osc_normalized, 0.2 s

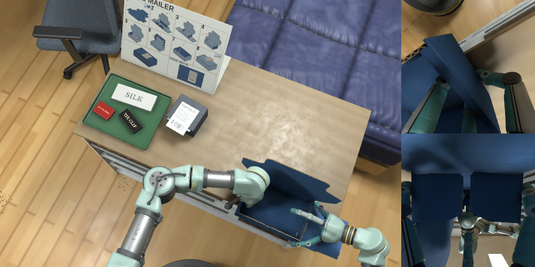R 531 -172 805, -1 91 -41, -87 19 45, 142, tips 0 -98 137, 81 49 139, -59 34 147. L 531 12 758, 1 -3 -100, -2 100 -3, 4, tips 0 21 142, 5 2 144, -4 2 145. Base. Camera 260 63 2052, 30 15 -94, 43 -90 0

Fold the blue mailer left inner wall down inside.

[0.000, 0.000, 0.000, 0.000, 0.000, 0.000, -0.99, 0.000, 0.000, 0.000, 0.000, 0.000, 0.000, 0.000, 0.000, 0.000, 0.002, -0.003, -0.008, 0.000, 0.000, 0.000, 0.62, 0.000, 0.000, 0.000, 0.000, 0.000, 0.000, 0.000, 0.000, 0.000, 0.000, 0.000, 0.000]
